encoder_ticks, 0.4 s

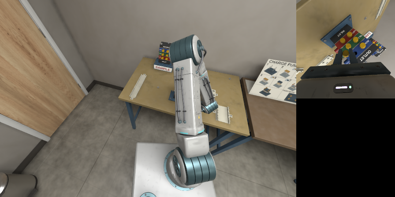R joints -11 50 -45 138 134 70 -99, 516 -132 144, 76 13 -64, 37 71 59, 21. Torso joints 606. Base. Camera -3 153 808, 59 2 -80, 3 -100 0
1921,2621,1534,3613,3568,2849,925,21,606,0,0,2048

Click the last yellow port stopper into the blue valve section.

1850,2633,1521,3613,3628,2855,832,0,605,0,0,2048
